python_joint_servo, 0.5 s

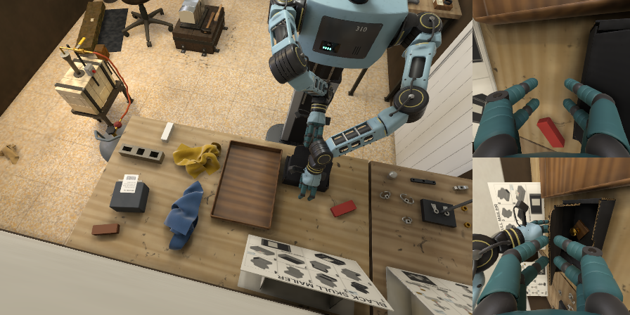R joints 98 -8 -139 122 29 -96 -29, 400 -17 163, 87 1 -49, -49 -1 -87, 6, tips 18 -11 131, 19 11 131, -19 11 131, -19 -12 131. L joints 78 3 -114 62 -110 56 -107, 564 0 66, 32 1 -95, -95 -2 -32, 38, tips 18 27 131, 19 -28 131, -19 -27 131, -19 27 132. Torso joints 811. Base. Camera 969 -183 1054, -44 -12 -89, -24 97 -1
right.servo_j([1.708, -0.145, -2.418, 2.136, 0.498, -1.673, -0.508])
right.gripper.move(0.006)
right.move_thumb(0.018, -0.011, 0.131)
right.move_index(0.019, 0.011, 0.131)
right.move_middle(-0.019, 0.011, 0.131)
right.move_ring(-0.019, -0.012, 0.131)
left.servo_j([1.365, 0.047, -1.982, 1.081, -1.917, 0.983, -1.867])
left.gripper.move(0.038)
left.move_thumb(0.018, 0.027, 0.131)
left.move_index(0.019, -0.028, 0.131)
left.move_middle(-0.019, -0.027, 0.131)
left.move_ring(-0.019, 0.027, 0.132)
torso.move(0.811)
base.move(0.000, 0.000, 0.000)

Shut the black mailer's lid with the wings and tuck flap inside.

right.servo_j([1.517, -0.211, -2.516, 2.009, 0.354, -1.838, -0.471])
right.gripper.move(0.000)
right.move_thumb(0.018, 0.001, 0.125)
right.move_index(0.019, -0.010, 0.122)
right.move_middle(-0.019, -0.009, 0.122)
right.move_ring(-0.019, 0.009, 0.122)
left.servo_j([1.310, -0.025, -1.906, 0.851, -1.729, 1.057, -2.127])
left.move_ring(-0.019, 0.028, 0.132)
